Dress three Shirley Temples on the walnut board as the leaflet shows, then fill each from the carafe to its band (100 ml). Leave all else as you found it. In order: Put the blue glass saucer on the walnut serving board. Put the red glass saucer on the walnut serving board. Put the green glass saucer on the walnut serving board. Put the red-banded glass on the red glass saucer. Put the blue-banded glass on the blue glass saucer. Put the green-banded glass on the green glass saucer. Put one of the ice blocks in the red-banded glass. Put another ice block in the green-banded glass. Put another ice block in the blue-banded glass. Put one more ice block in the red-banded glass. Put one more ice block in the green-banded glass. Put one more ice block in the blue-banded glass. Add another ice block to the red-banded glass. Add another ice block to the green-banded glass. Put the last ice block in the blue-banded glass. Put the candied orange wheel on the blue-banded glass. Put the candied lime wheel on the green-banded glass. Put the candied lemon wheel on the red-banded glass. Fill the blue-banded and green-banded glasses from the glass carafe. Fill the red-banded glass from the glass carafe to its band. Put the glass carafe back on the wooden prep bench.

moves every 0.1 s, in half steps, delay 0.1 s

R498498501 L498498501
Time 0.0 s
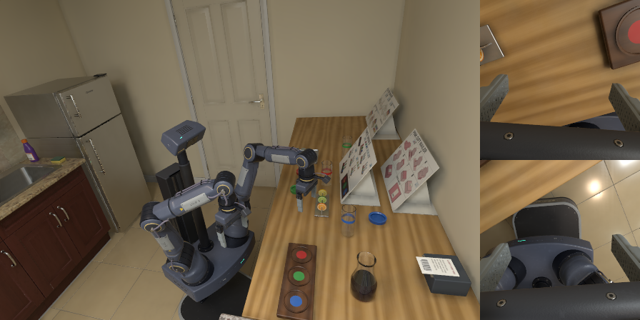C529 R471682443500600500435500424110e400654449 L550700501500600500435500424110e498657557

R498496501 L498496501
R498490501e500490500 L498490501e500490500
R498480501e500480500 L498480501e500480500
R498468501e500468500 L498468501e500468500
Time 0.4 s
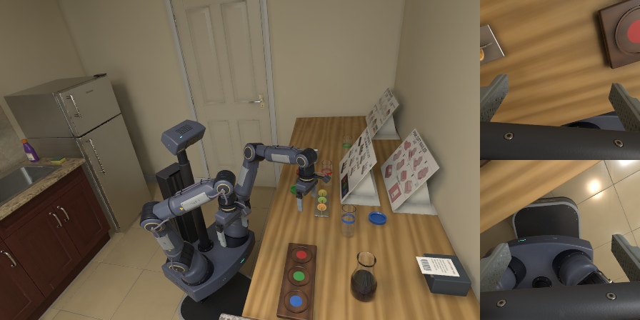C529 R471681443500600500435500424110e400654449 L550699501499600500435500424110e498656557

R498460501e500462500 L498460501e500462500
R498450501e502456499 L498450501e502456499
R497444499e504454499 L497442499e502456496
R497446499e504454499 L498444501e501456497
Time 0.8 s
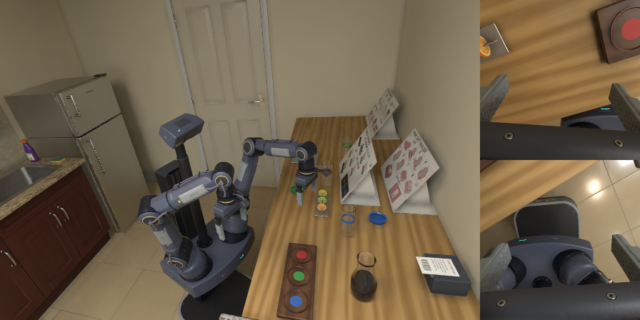C529 R471672443500600500435500424110e400647449 L550690501499600500435500424110e498649557

R497454502e503456501 L498452501e501456497
R498456501e500456500 L498456501e500456500
R498456501e500456500 L498456501e500456500
R498454501e502456499 L498454501e500456500
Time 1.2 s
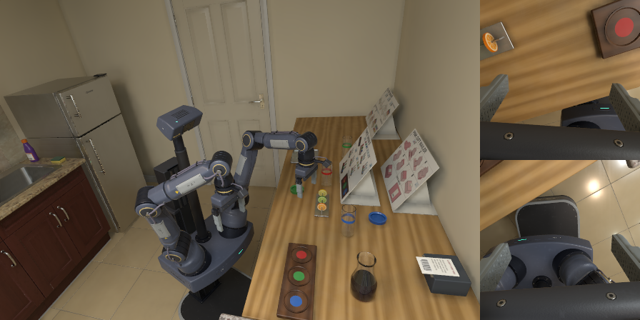C529 R471662443500600500435500424110e400637449 L550680501500600500435500424110e498640557

R498456501e500456500 L498454501e500456500
R498456501e500456500 L496456501e500458500
R497456502e500456500 L497458502e500456500
R497454502e500456500 L498454501e500456500
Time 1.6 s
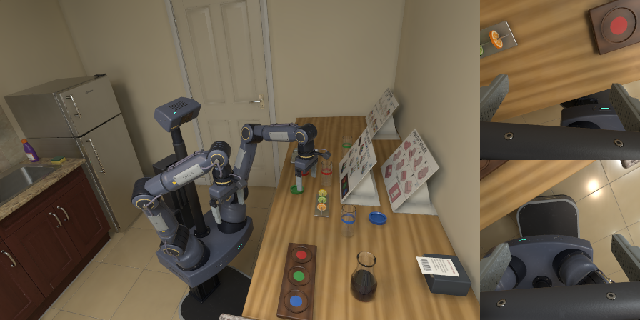C529 R471653443500600500435500424110e400628449 L550671501499600500435500424110e498631557

R497458499e500458500 L498456501e502458499
R498456501e502458499 L498456501e502458499
R498458501e500458500 L498458501e500456500
R498456501e500456500 L498456501e500456500
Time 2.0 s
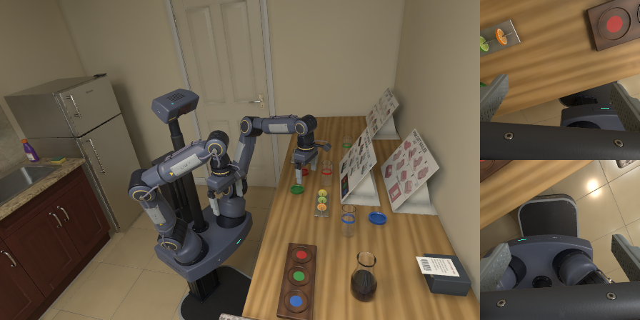C529 R471644443500600500435500424110e400619449 L550662501499600500435500424110e498622557

R498456501e500456500 L497456499e500456500
R497454502e502456499 L498452501e500456500
R497452502e502456499 L498450501e502454499
R497454499e500456500 L497454502e500456500
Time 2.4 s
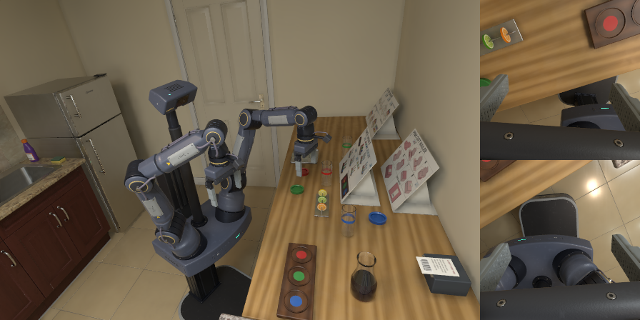C529 R471635443500600500435500424110e400610449 L550653501500600500435500424110e498613557

R498456501e500456500 L496458501e500456500
R498454501e500456500 L497454499e500456500
R497456502e500456500 L498456501e500456500
R497464499e497456499 L498462501e500456500
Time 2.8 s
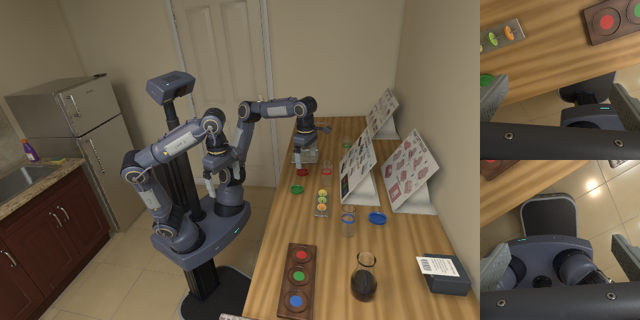C529 R471625443500600500435500424110e400601449 L550644501500600500435500424110e498604557

R498474501e496462501 L498474501e498462501
R498484501e497476499 L498484501e500476500
R497492502
hold
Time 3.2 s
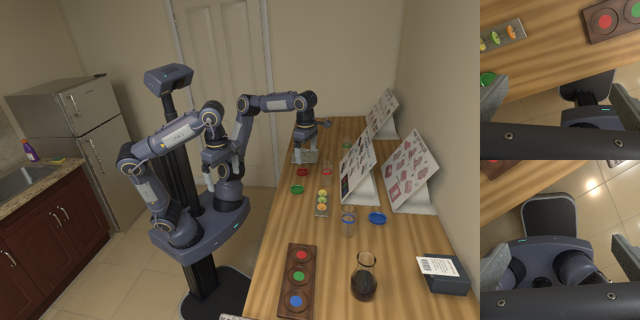C529 R471621443500600500435500424110e400593449 L550640501499600500435500424110e498596557

hold
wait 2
R498498501 E505502
E526509
E558520
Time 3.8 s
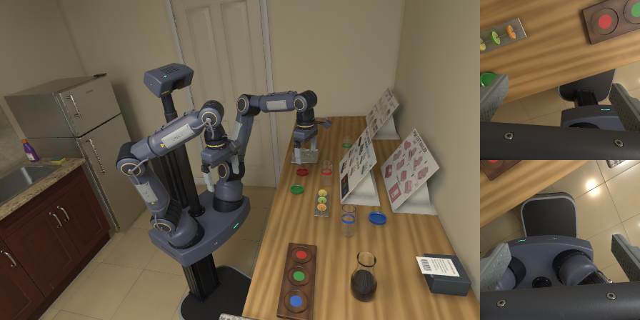C529 R471621443500600500435500424110e400593449 L550640501499600500435500424110e498596557

E592532
E614540
E617541
E600535
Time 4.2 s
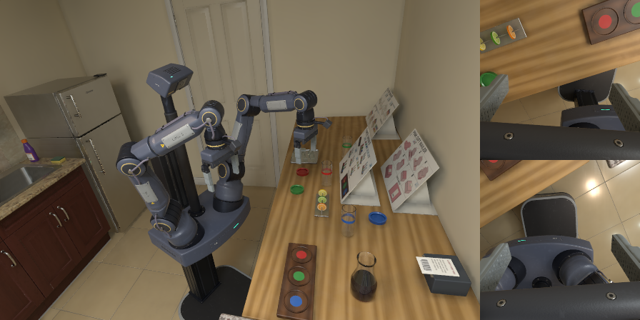C529 R471621443500600500435500424110e400593449 L550640501499600500435500424110e498596557

E566523
hold
hold
hold
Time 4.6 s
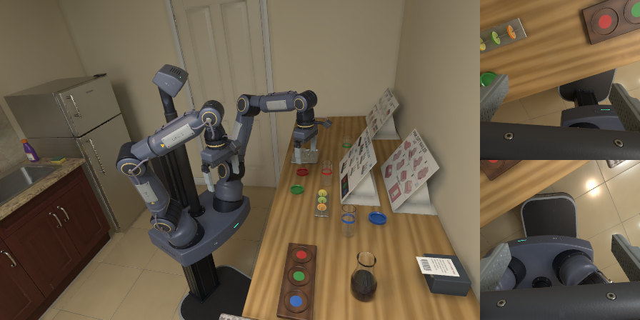C529 R471621443500600500435500424110e400593449 L550640501499600500435500424110e498596557

hold
hold
hold
L520516504498496496492
L546538508496492494500
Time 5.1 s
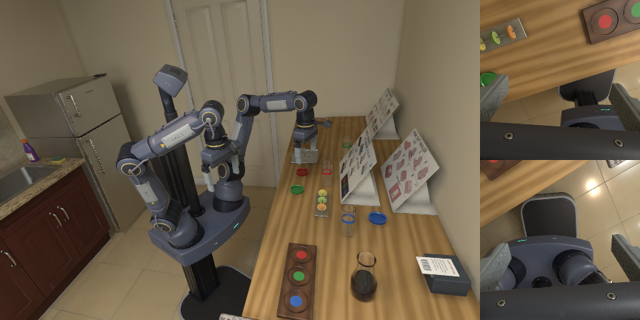C529 R471621443500600500435500424110e400593449 L550640501500600500435500424110e498596557

L567558511497488492500
L579568512495486490500
L583574513495486488500
L583572513495486488500
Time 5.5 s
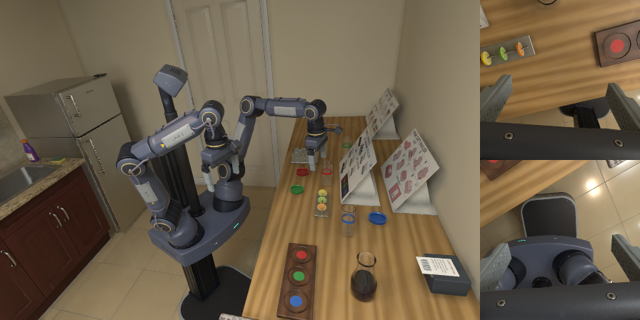C529 R471621443500600500435500424110e400593449 L565652503506600497442501419102e501597556

L581574513495486488500
L579574512495486490500
L579576512495486490500
L581578513495486488500
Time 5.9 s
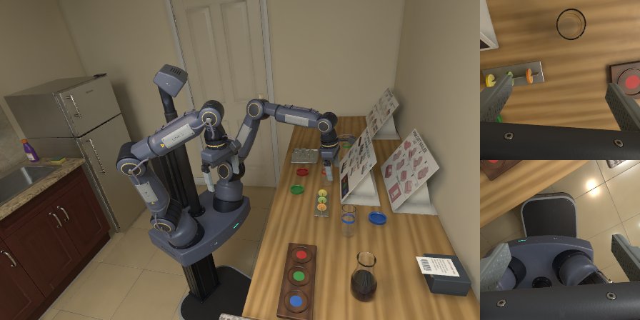C529 R471621443500600500435500424110e400593449 L582668505513599495450502413102e508601552

L579580512493486487500
L579578512493484487500
L579578510493484487500
L579580510495486486500
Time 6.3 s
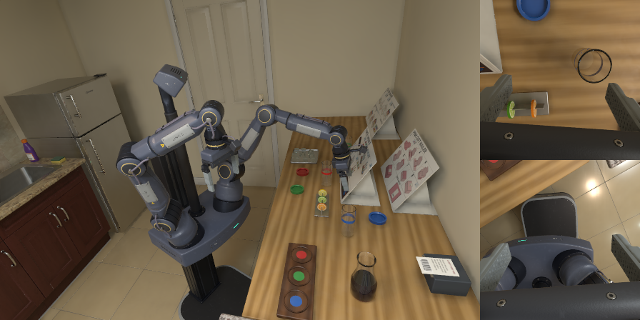C529 R471621443500600500435500424110e400593449 L599685507522597493460502408102e517607548

L573580510495486488500
L569582510495486488500
L567584509495486488500
L567588509495486488500
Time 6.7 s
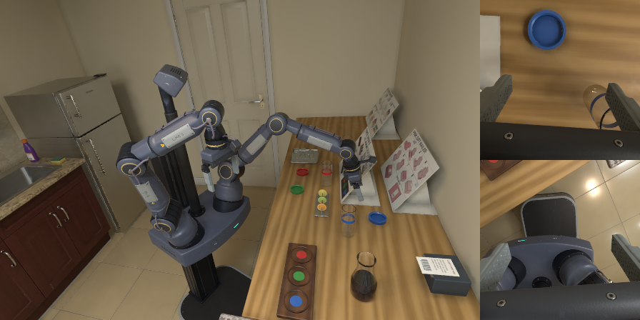C529 R471621443500600500435500424110e399593449 L614702509530595492469502405102e528617544

L565590509495486490500
L559586509495488490500
L552576508495490490500
L540558505497492492500
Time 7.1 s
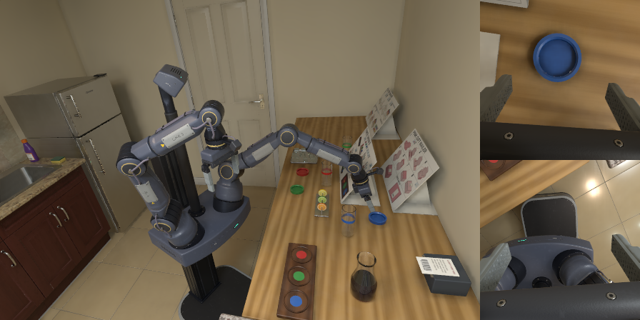C529 R471621443500600500435500424110e399593449 L627721511537593493478501402102e538631540

L522530502498494494500
L506510498
hold
hold
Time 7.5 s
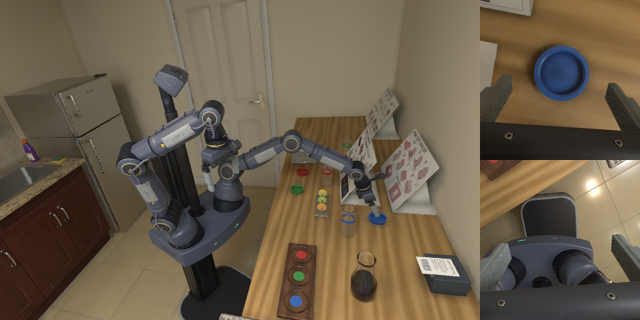C529 R471621443500600500435500424110e399593449 L632727512540591493482500402102e541638539

hold
hold
L498496500
L496494500
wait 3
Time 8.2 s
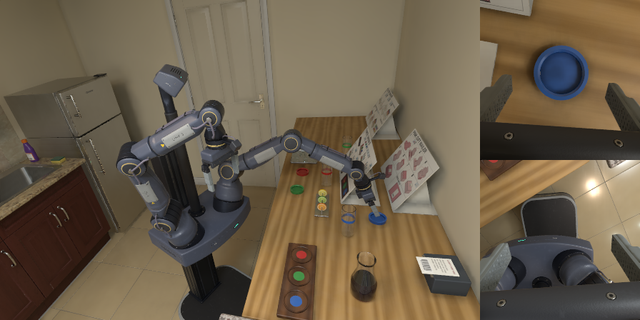C529 R471621443500600500435500424110e399593449 L632726512540591493482500402102e541638539

L504520498
L508542497
L514556495
L516554495
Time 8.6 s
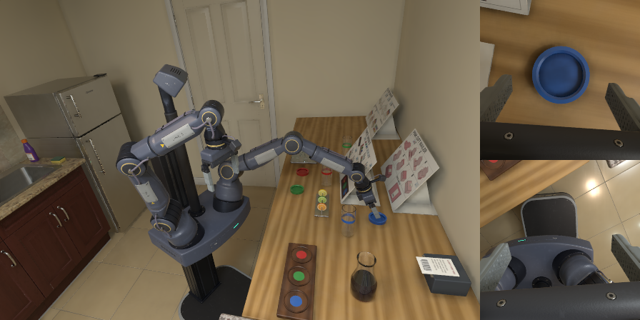C529 R471621443500600500435500424110e399593449 L633731511540591493482500402102e543641538

L514546495
L510532497
L506516498
hold
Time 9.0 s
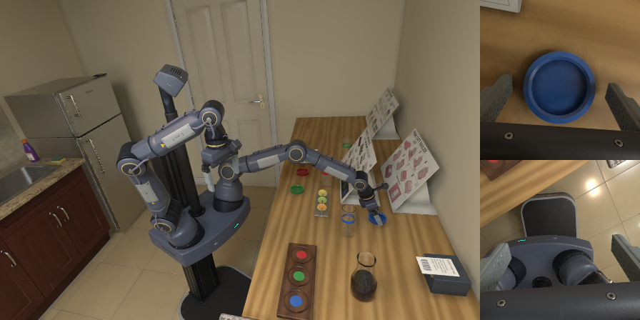C529 R471621443500600500435500424110e399593449 L636740510540591493482500402102e546651536

hold
L496496500500500500472
hold
hold
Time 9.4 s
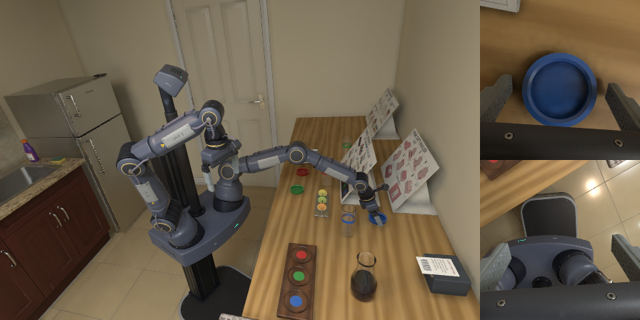C529 R471621443500600500435500424110e399593449 L636741510540591493482500402102e546652536

hold
hold
hold
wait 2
L494470498
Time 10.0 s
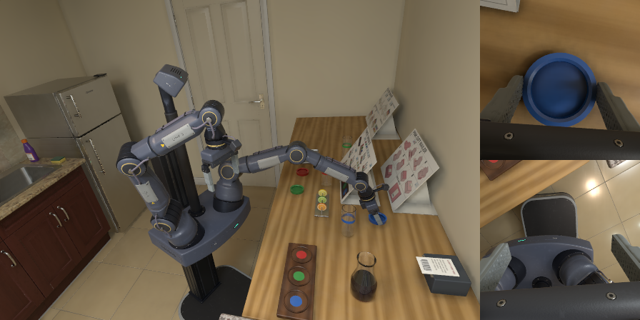C529 R471621443500600500435500424110e399593449 L636741510540591493482500402078e546652536

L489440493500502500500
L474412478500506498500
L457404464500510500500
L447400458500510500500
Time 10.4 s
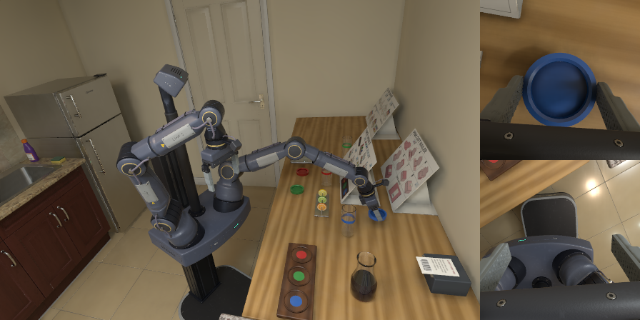C529 R471621443500600500435500424110e399593449 L634732508540591492480500402078e543644536

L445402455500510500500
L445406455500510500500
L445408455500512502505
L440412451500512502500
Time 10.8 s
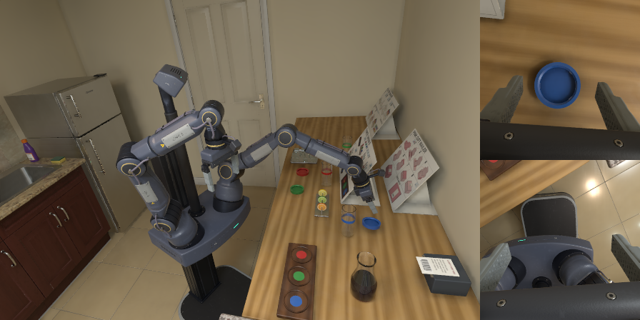C529 R471621443500600500435500424110e399593449 L624712499540591489473500404075e534627536

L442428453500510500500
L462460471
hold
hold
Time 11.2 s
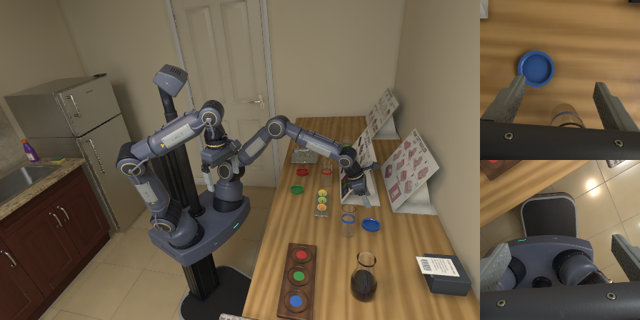C529 R471621443500600500435500424110e400593449 L613698491539591486466500406074e526617536

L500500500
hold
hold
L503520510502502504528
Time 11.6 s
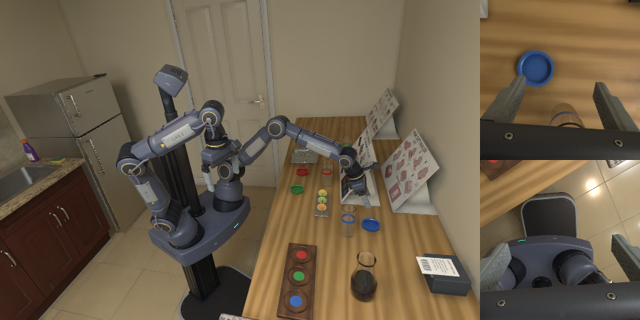C529 R471621443500600500435500424110e400593449 L614698491539591487466500406074e527618536

L510542521503506510500
L520568532507508517500
L521578534507510519500
L521584534507510517500
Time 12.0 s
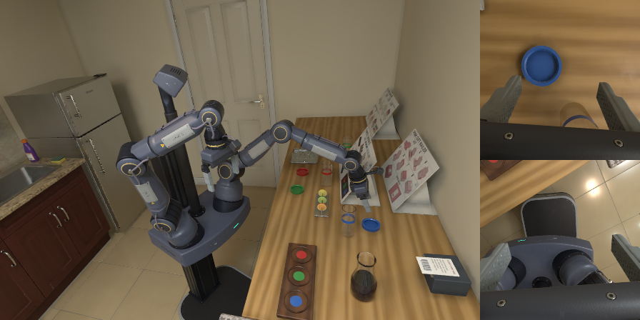C529 R471621443500600500435500424110e399593449 L617708495530595488463500407089e532624536

L520582532505508514500
L514570525505506510500
L507554517503504508500
L501528508502502504500
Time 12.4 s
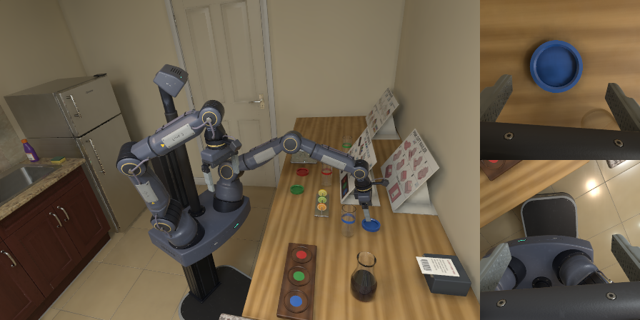C529 R471621443500600500435500424110e399593449 L621725501520597490457500410102e541638536

hold
hold
hold
L504518498
L508540497
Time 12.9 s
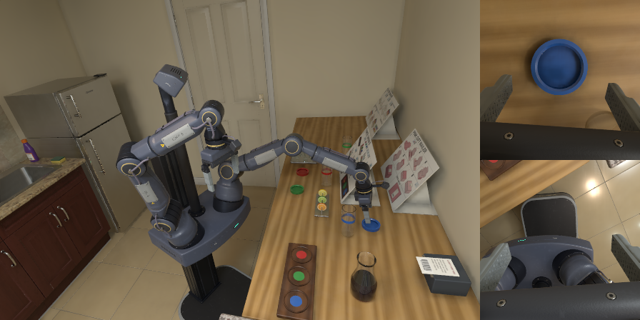C529 R471621443500600500435500424110e399593449 L621727502519598491457500410102e542641536

L510556495
L510552495
L508544497
L504530498
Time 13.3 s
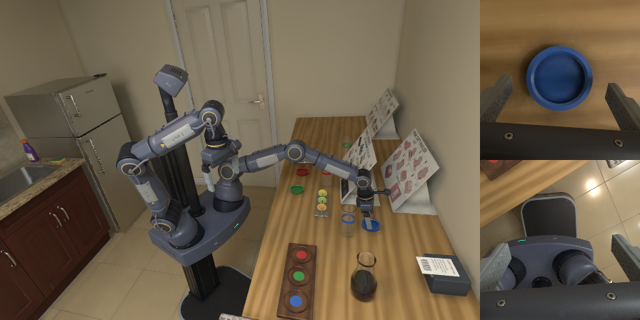C529 R471621443500600500435500424110e399593449 L623737501519598491457500410102e545650534

L500516498
hold
hold
L498496502500500500472
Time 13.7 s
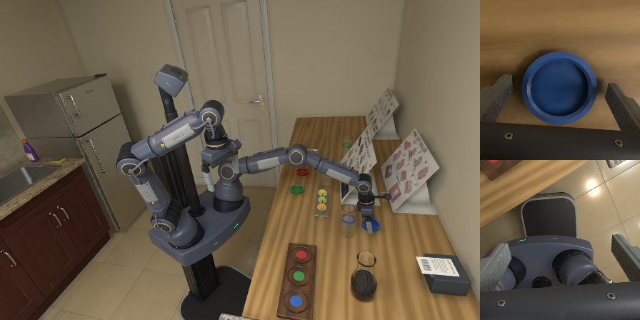C529 R471621443500600500435500424110e399593449 L624742500519598491457500410102e546654533

hold
hold
hold
hold
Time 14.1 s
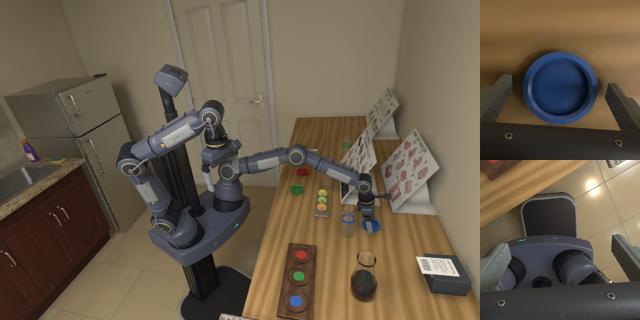C529 R471621443500600500435500424110e399593449 L624741500519598491457500410102e546654533

hold
hold
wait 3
L496468498
L492436495
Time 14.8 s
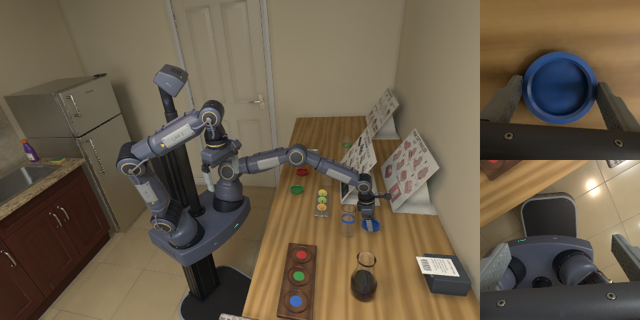C529 R471621443500600500435500424110e399593449 L624741500519598491457500410080e546654533

L487400489500502498500
L477390484
L470382477500502500500
L464384473
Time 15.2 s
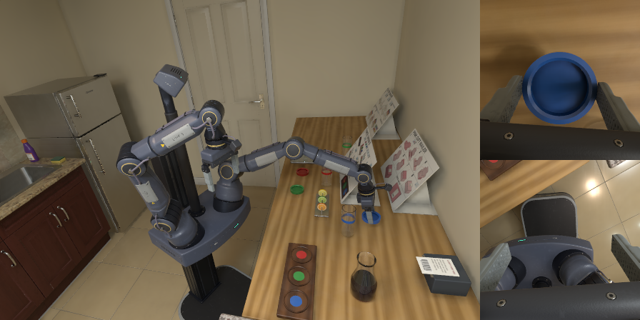C529 R471621443500600500435500424110e399593449 L622725498519598491456500410080e542643533

L460390469500502500500
L455396464
L440420451500502500500
L425448438
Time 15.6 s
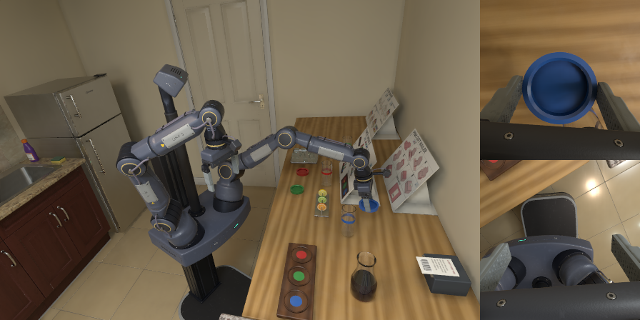C529 R471621443500600500435500424110e399593449 L614703492519598490455500411080e535629533

L415480429500502502500
L410496424500504500500
L408512424
L408522424500502500500
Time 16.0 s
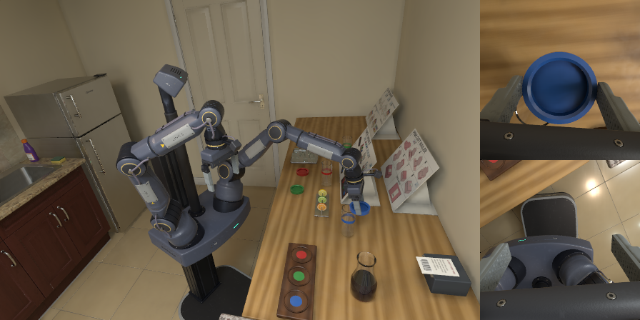C529 R471621443500600500435500424110e400593449 L598697478519598490454500411080e526619529

L410530426500502502500
L411534429
L413534429500502500500
L413534429500504500500
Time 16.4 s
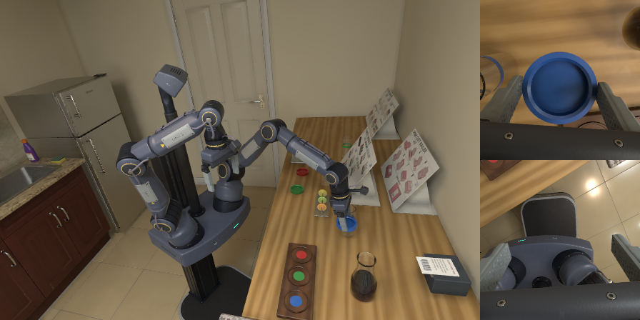C529 R471621443500600500435500424110e400593449 L580703463518598490453500412080e519616522

L410536426
L412536427
L412538427498502500500
L413536431
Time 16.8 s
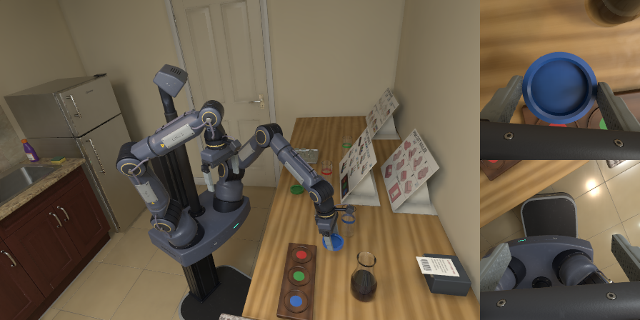C529 R471621443500600500435500424110e399593449 L562710448518598490451500413080e513616512

L413536429498504500500
L413536429
L413536429500502500500e468532443
L413536429500502500500
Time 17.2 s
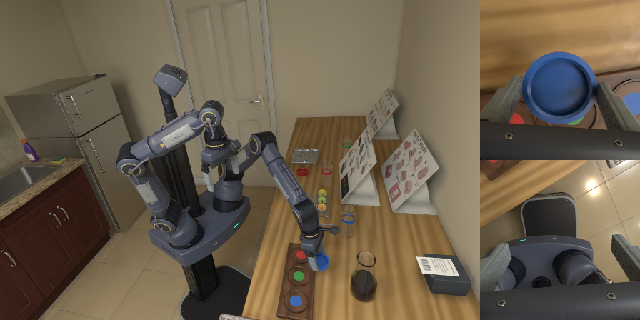C529 R471621443500600500435500424110e399593449 L545718433518598489449500414080e506620501

L414534427
L413534429498504500500
L423530438
L440524451
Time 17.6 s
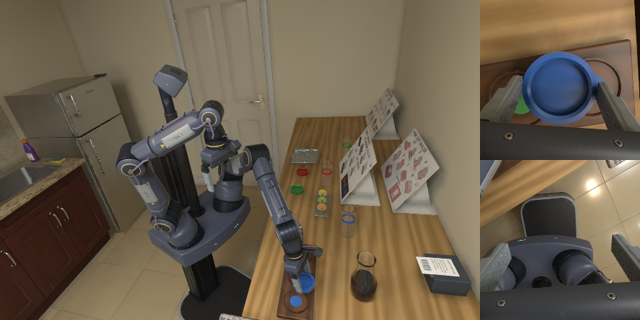C529 R471621442500600500435500424110e400594449 L527726418518598489448500414080e498627489

L468512475
L487504493
hold
hold
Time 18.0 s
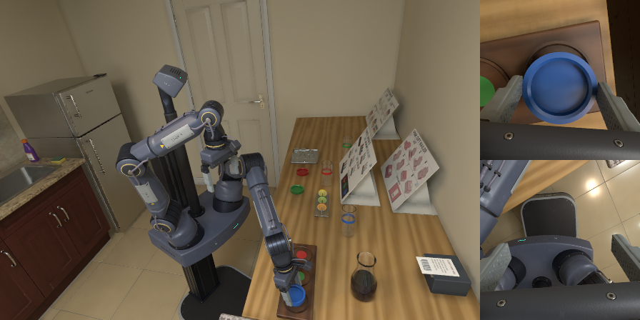C529 R471621442500600500435500424110e400594449 L519730411518598489448500415080e493632484

hold
L500498502
L502506502
L508524501500498500500
L510534501
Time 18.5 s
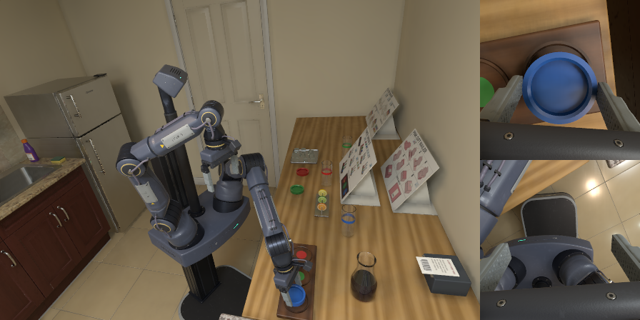C529 R471621442500600500435500424110e400594449 L519731411518598489448500415080e494632484

L506534502500498500500
L502520502500500500517
L498508502500500500500
hold
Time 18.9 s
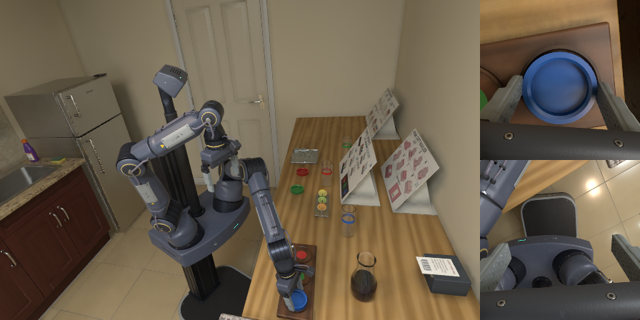C529 R471621442500600500435500424110e400594449 L520737411518598490449500414080e494636482

hold
hold
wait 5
L502500504
hold
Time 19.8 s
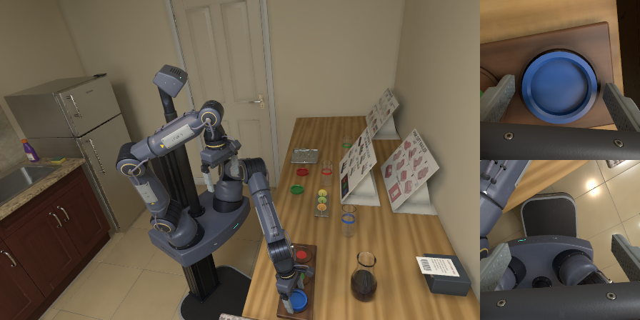C529 R471621442500600500435500424110e400594449 L520737411518598489449500414097e494636482

hold
hold
L501472516500498500506
L503452534
